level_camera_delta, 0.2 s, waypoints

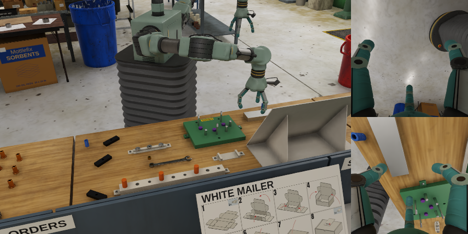R 340 697 1237, -1 100 0, -51 0 -86, 99, tips 0 -58 146, 50 29 147, -50 29 146. L 394 554 1938, 0 100 0, -35 0 -94, 142, tips 0 82 147, 71 -41 147, -71 -41 147. Base. Camera 788, -2 52 86, 100 3 0

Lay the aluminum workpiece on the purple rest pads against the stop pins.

R517503506500475499501t500500500i501501500m500500500 L500500500500500500500 B500500500
